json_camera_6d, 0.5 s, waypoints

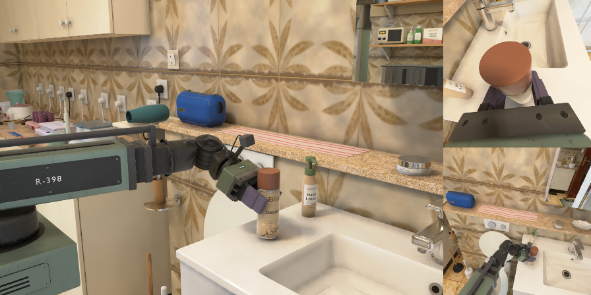R 97 113 889, 71 56 -42, -60 19 -77, 46. Base. Camera 1287, -1 -97 -23
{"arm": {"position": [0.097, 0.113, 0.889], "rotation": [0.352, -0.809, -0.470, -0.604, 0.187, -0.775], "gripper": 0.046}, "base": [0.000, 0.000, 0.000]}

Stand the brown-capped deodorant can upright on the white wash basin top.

{"arm": {"position": [0.097, 0.117, 0.890], "rotation": [0.353, -0.808, -0.471, -0.604, 0.187, -0.775], "gripper": 0.036}, "base": [0.000, 0.000, 0.000]}
